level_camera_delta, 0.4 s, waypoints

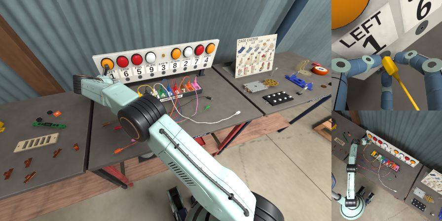R -324 445 605, 6 57 82, 61 63 -48, 26, tips 0 -17 144, 20 11 146, -20 11 147. Base. Head -18 50. Camera 567, 0 76 65, 100 0 0

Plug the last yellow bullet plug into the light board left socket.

R501500497500500500474t500519490i471484482m528483482 B500500500 E500500
